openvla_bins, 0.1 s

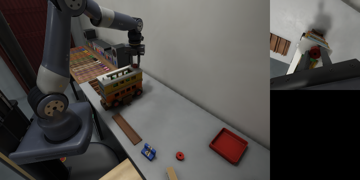R 1 -156 811, 1 79 62, 99 9 -14, 31. Base. Camera 594, -2 -79 -62

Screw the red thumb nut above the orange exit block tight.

128 128 128 128 161 155 50 128 128 128
